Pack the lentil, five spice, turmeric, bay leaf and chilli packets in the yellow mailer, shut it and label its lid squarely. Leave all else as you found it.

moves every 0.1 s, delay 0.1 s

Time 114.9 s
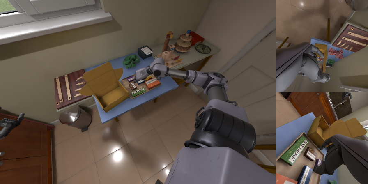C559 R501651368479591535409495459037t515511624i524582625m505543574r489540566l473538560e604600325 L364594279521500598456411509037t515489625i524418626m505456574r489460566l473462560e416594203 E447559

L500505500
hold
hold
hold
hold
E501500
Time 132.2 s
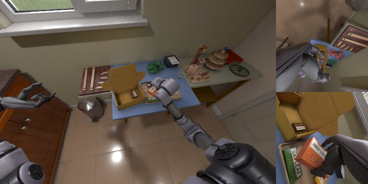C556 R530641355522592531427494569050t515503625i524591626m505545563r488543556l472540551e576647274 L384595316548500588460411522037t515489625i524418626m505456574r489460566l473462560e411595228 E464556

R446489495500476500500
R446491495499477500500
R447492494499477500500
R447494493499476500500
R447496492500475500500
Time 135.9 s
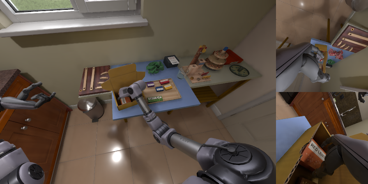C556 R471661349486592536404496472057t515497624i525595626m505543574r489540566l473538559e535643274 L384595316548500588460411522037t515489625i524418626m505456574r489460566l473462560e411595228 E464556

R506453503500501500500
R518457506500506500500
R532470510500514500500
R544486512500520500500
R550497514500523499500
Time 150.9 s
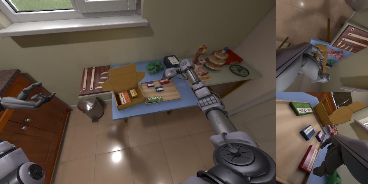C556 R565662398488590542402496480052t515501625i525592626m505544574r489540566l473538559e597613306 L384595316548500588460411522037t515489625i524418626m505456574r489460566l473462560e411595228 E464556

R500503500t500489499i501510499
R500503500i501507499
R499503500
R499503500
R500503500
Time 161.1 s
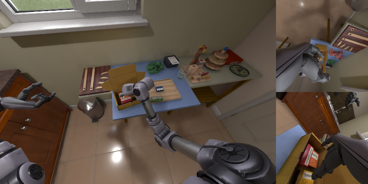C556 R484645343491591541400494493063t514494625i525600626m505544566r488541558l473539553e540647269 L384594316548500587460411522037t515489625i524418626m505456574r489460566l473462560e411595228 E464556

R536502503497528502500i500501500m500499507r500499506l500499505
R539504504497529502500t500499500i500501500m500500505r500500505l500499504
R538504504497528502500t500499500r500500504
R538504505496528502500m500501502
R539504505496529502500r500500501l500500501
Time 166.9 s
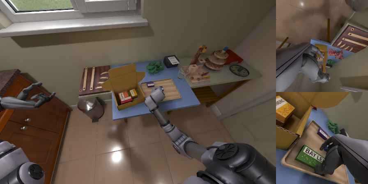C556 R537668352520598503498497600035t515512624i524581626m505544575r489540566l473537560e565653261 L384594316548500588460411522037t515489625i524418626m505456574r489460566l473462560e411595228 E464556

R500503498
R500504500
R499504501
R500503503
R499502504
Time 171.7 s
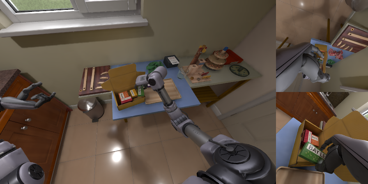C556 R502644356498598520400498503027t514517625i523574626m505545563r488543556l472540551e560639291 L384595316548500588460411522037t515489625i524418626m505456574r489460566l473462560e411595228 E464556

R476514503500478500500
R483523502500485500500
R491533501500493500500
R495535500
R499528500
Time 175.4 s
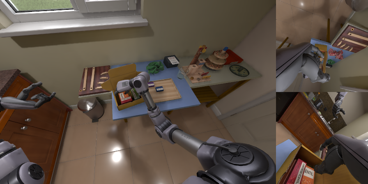C556 R462640338462591518409467476035t515512625i523580626m505544574r489540565l473538559e535642277 L384594316548500588460411522037t515489625i524418626m505456574r489460566l473462560e411595228 E464556

R481495491499499506500
R492498496
hold
hold
R500500500
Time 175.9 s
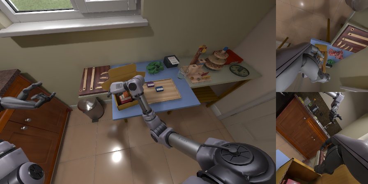C556 R456638336457589516411462476035t515512625i523580626m505544574r489540565l473538559e532642274 L384595316548500588460411522037t515489625i524418626m505456574r489460566l473462560e411595228 E464556

B500500496
B498498483
B496496465
B494493448
B493492437
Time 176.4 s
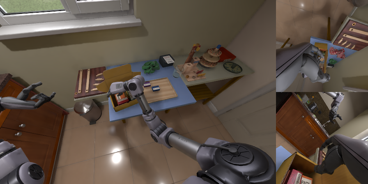C556 R456638336457589516411462476035t515512625i523580626m505544574r489540565l473538559e532642275 L384595316549500587460411522037t515489625i524418626m505456574r489460566l473462560e411595229 E464556

B492491433
B492491434
B493492443
B495495457
B497497475
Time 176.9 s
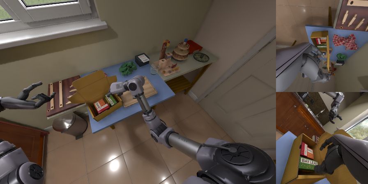C556 R457638336457589516411462476035t515512625i523580626m505544574r489540565l473538559e532642274 L384595316549500587460411522037t515489625i524418626m505456574r489460566l473462560e411594228 E464556

hold
hold
hold
hold
hold
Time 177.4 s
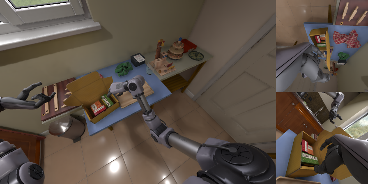C556 R456638336457589516411462476035t515512625i523580626m505544574r489540565l473538559e532642274 L384595316548500588460411522037t515489625i524418626m505456574r489460566l473462560e411595228 E464556

E502500
E517499
E545497
E577495
E598493
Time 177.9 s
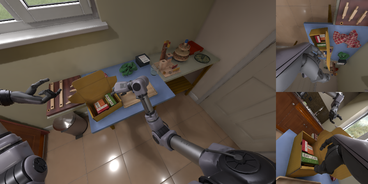C556 R471639341460589522408462488035t515512625i523580626m505544574r489540565l473538559e538642270 L397595331560500580464411527037t515489625i524418626m505456574r489460566l473462560e412595241 E472555

E600493
E578495
hold
hold
hold
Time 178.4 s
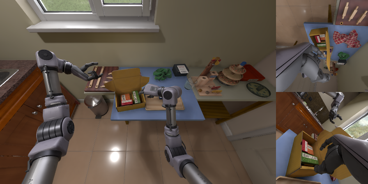C554 R514639343471589535410462523035t515512625i523580626m505544574r489540565l473538559e549642253 L441595362585500552476411539037t515489625i524418626m505456574r489460566l473462560e422595272 E493554

hold
hold
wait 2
R500506505t500503500i500497500 L502504500500500501500
R500513510t500505500i500495500 L504509500499501502500
R500520517 L508515501498502502500
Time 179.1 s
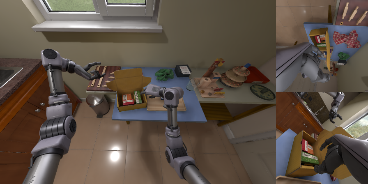C554 R514642345471589535411462524032t515514625i523578626m505544574r489540565l473538559e550642253 L443597362586501551478411539037t515489625i524418626m505456574r489460566l473462560e423596273 E494554

R500525521t500504500i500495500 L510518501498502503500
R500526521500501500500t500504500i500494500 L511520501498502503500
R501525518t500504500i500494500 L511520501497502504500
R500521513t500504500i500494500 L511520501497502504500
R499518510t500504500i500494500 L512519501498502504500
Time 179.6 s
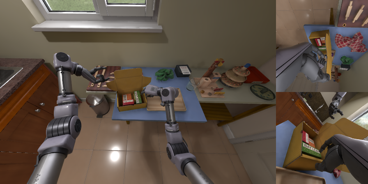C554 R514655355471589535411462524021t515521625i522569626m505544574r489540565l473538559e551640257 L449608363588509547485412544037t515489625i524418626m505456574r489460566l473462560e428597274 E494554

R499514506t500505500i500494500 L511518501498502503500
R499511503t500505500i500494500 L513516502498502503500
R500505502t500505500i500494500 L513510503
Rt500505500i500494500 L513504503
Rt500505500i500494500 L512502503500501500500
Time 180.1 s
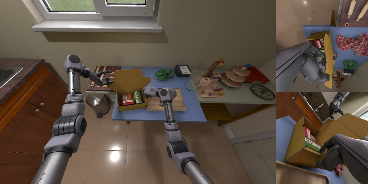C554 R514659357471589535411462524010t515527625i522560626m505544574r489540565l473538559e551639258 L455614364588513545489412546037t515489625i524418626m505456574r489460566l473462560e433597275 E494554

Rt500505500i500494500 L511500503
Rt500505500i500493500 L511499503
Rt500506499i500498499 L511500502501500500500
Rt500506500 L508501501503501500500
Rt500502499i500495498 L505502501505502500500
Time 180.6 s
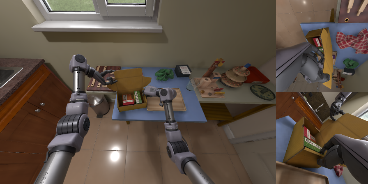C554 R514659357471589535411462524002t515534625i521557626m505544574r489540565l473538559e551639258 L460614365589512544490411545037t515489625i524418626m505456574r489460566l473462560e436597276 E494554

Rt501506498i499487496m500500499 L503502501507504500500
R499501500t501510496i498482494m500500497r500500497l500500497 L501501501508505500500
R500507499t501507498i499488496 L500501501507505500500
R501515498i499490497m500500497r500500497 L500501500506504500500
R501521497500500500500t502509498i499489497m500500497r500500497l500500498 L500501498508502501500
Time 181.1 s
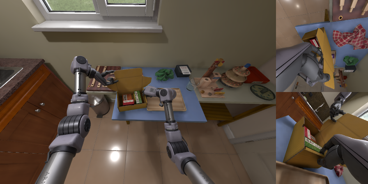C554 R514660357471589536411461524000t514535624i521554626m505544571r489540563l473538556e551640257 L461615365592507538493406534037t515489625i524417626m505456574r489460566l473462560e436597275 E494554

R501525496t503509498i499486495m500500497l500500498 L501502495511500502500
R501519495t504509498i498483493m500500497r500500497l500500498 L502503491517499502500
Rt506509497m500500497r500501497l500501498 L502505489522500503500
Rt504511497i498481492m500500497l500501498 L502507487525500504500
Rt505511496m500500497r500501497l500501498 L502507487526500504500t497499499
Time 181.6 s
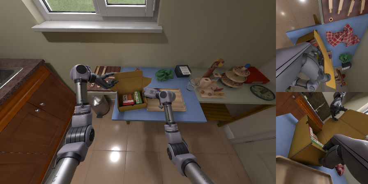C554 R514664356471588537411461524000t512538622i521555627m505544566r488541558l473539553e552641255 L461616361592500539498400503038t518491625i524419626m505456574r489460566l473462560e437617266 E494554

Rm500500497r500501498l500501498 L502509487526499504500
Ri498480491m500501498 L502511488526499504500t496498499
L502514489526499504500t495498500
L501519489525498504500i500495500
L500525490521494505500t495497500
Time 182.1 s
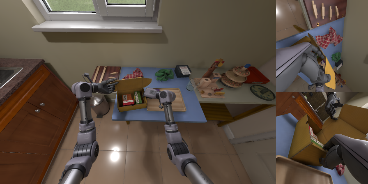C554 R514664356471588537411461524000t511539622i521555627m505545563r488542556l472540551e552641255 L462621356592490538507408460038t516492624i523422626m505456574r489460566l473462560e440634251 E494554

L499530492515490505500i501493500
L498532496504487504500t497494500i501494500
L498532498495486502500t499495500i500500501
L499525500491487501500t502490500i499510499m500500499r500499499l500500499
L499520501490490500500t503484500i499517499m500500497r500500497l500500497
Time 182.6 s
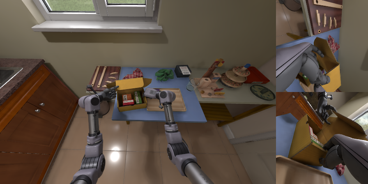C554 R514664356471588537411461524000t511539622i521555627m505545563r488542556l472540551e552641255 L461634355583493556521412458042t513494624i524418626m505456574r489460566l473462560e449643241 E494554

L500512500493495499500t503481499i499517497
Lt501498500i501493500m500500501r500500501l500500501
L499504499499499500500
L499503499t500504500
Lm500500501
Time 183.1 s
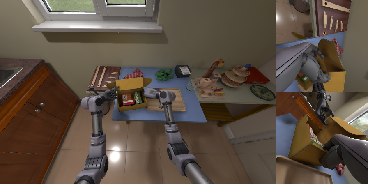C554 R514664356471588537411461524000t511539622i521555627m505545563r488542556l472540551e552641255 L461637356580496560522410464041t515493624i524418625m505456574r489460566l473462560e451642241 E494554

hold
Lt499496500
L499502498499501501500t499495500
L494500495500505503500t499493500
L487499492500510506500
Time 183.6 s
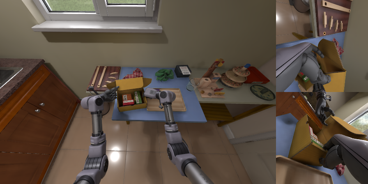C554 R514664356471588537411461524000t511539622i521555627m505545563r488542556l472540551e552641255 L460636355583498556523410463041t515493624i524418625m505457574r489460566l473462560e449642241 E494554

L479498490500515509500t500492500
L474497490501520512500
L472497493501523514500t500494500
L475497497501524514500t500501500
L478499500501523513500t500503500
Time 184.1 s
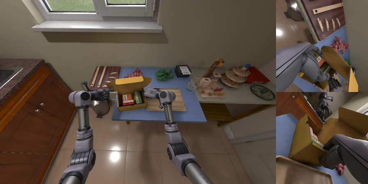C554 R514664356471588537411461524000t511539622i521555627m505545563r488542556l472540551e552641255 L449636351595515527527416453034t515486624i524418625m505457574r489460566l473462560e432634249 E494554

L479500501501523513500t500504500
L479500501501523514500
L479500502501522514500
L482501505503520514500
L485501510507517512500
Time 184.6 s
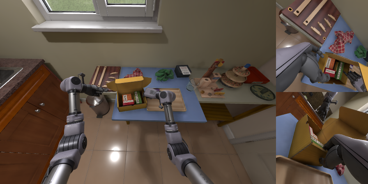C554 R514664356471588537411461524000t511539622i521555627m505545563r488542556l472540551e552641255 L438637351592537490525423441037t515490624i524418625m505457574r489460566l473462560e426616264 E494554

L494502517513511510500
L502504520518504507500
L514506510518500505500
L520506497516499503500
L518506487512500502500
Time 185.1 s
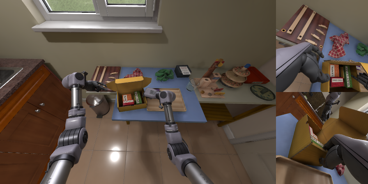C554 R514664356471588537411461524000t511539622i521555627m505545563r488542556l472540551e552641255 L441638357586551493527446420037t515490624i524418625m505457574r489460566l473462560e430619263 E494554

L510504482508500501500
L505504481506500500500
L505506481506500500500i500501501
L507507481506501500500
L509507481507502500500
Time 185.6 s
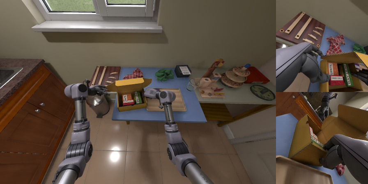C554 R514664356471588537411461524000t511539622i521555627m505545563r488542556l472540551e552641255 L445641348584553501527458413038t515490624i524416626m505457574r489460566l473462560e432632252 E494554

L513508482509502501500i500502500
L517509483511502501500i500502500
L521508485513502501500i500502500
L525506488514503501500
L528505494516502502500
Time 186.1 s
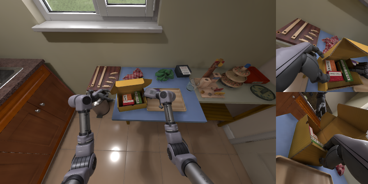C554 R514664356471588537411461524000t511539622i521555627m505545563r488542556l472540551e552641255 L453643342583555509526477406037t515490624i524418626m505457574r489460566l473462560e438642240 E494554

L530504499517501502500
L529503503517500502500
Rt505509498m500500499r500501499l500501499 L527502507516498503500
L524502511511497502500
L521502513506498501500
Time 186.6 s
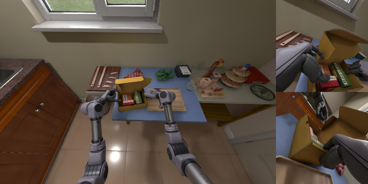C554 R514664356471588537411461524000t511539622i521555627m505545563r488543556l472540551e552641255 L466644346580554526528505404037t515490624i524419626m505457574r489460566l473462560e453646234 E494554

L515501512503498500500i500499500
L511501508
L506501504i500498500
hold
Li500497500
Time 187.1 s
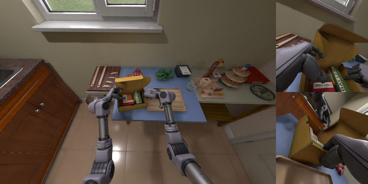C554 R514664356471588537411461524000t511539622i521555627m505545562r488543555l472540550e552641255 L471644350579553529530508405037t515490624i524419626m505457574r489460566l473462560e458645236 E494554

hold
hold
hold
L500501498
L499502497i500498500
hold
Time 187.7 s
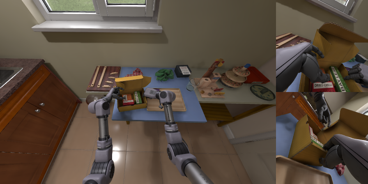C554 R514664356471588537411461524000t511539622i521555627m505545562r488543555l472540550e552641255 L471645350579553529529507405037t515490624i524418626m505457574r489460566l473462560e458645236 E494554

hold
hold
R500509497t503505499i499489496 L494500494499501500500t501497500i500503500
R500507497t499500500i500499500 L486500489499502500500t500494500i499507500
R499504497t500499500i500501500 L476500484499503500500t500490500i499510500
R499500498 L469500481498504500500t500490500i500505500
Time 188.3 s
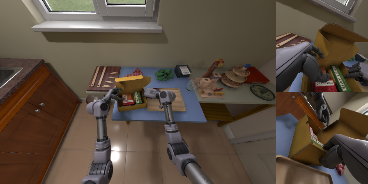C554 R514664356471589536411461524000t510539622i521557627m505545562r488543555l472540550e552641255 L467645347580554527528507404031t515486624i523423626m505457574r489460566l473462560e452646234 E494554

R499492499t501498500i500500499 L465500482498504500500t500497500i499505500
R499485499t501498500 L465500487500503502500t500498500
R500475497t501495500i500505499m500500501r500500501 L469500490504504507500t500501500
R501469495499501501500t503488501i501511499m500499505r500498505l500499504 L476500492508506513500t501494499i500507498m500500499r500500499l500500499
R504467495494506504500t505483501i501512499m500498507r500499505 L484501491510508517500t500498500i500501500m500500501r500501500l500500499
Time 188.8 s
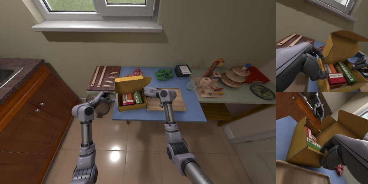C554 R514657355471589536411461524003t511534622i521559626m505545563r488543556l472540551e551640256 L450645340578559523521510403022t515480624i523429626m505457574r489460566l473462560e434647229 E494554

R506470497489511507500t503485502i501511500m500498508r500499505l500499504 L491503490512509519500t500496499i500503499m500500499r500500499
R510479502484513511500t502487501i501510500m500500506r500499505l500499504 L501505489512510519500t499501501i500497501m500500501r500500501l500500501
R514488506482514514500t501489500i501510500m500501505r500499505l500499504 L507506488513511519500t500501500l500500501
R520496510481515516500t501489500i501511500r500499504l500499504 L512506488513512518500i500497501
R523501513481515517500t500493500r500499502 L514506488512512518500
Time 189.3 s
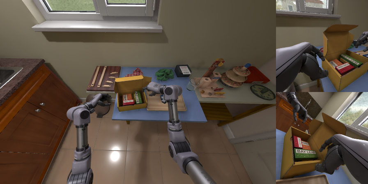C554 R519645355461590521426456551033t515513624i523577625m505543573r489541564l473538558e557639259 L448647334559577526496534406019t515478624i522430626m505457574r489460566l473462560e435649225 E494554

R527503515481515517500t500497500l500499501 L515505489512512518500
R531502517481515517500t500501500i500501500 L515504491512513518500
R532500518481516516500t500502500 L514503494512513518500
R528498518481516515500t500502500 L512504496511513518500
R522497519481516515500 L511503499511514519500
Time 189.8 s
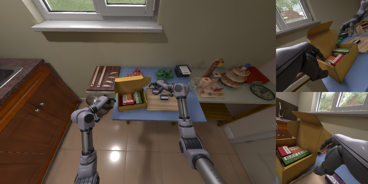C554 R532645363439579505457462582039t515509624i524583626m505544574r489540566l473537559e571634263 L455650330538586533463547420020t515478624i523430626m505457575r489460566l473462560e443651223 E494554

R517498521482516516500 L510503501510514519500
R506499522482515516500 L511503504510514518500
R498501522482514516500 L512503505509514517500
R492502518485511514500 L510502505507513514500
R491503513490508510500 L507501504505509510500
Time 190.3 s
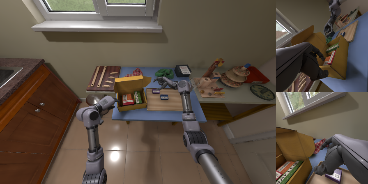C554 R536644373420559499489486598038t515510624i524583626m505544574r489540566l473537559e571628269 L460651331519589541431542441020t515478624i523430626m505457575r489460566l473462560e451649228 E494554

R493503507494505505500 L504500502503505506500
hold
hold
hold
hold
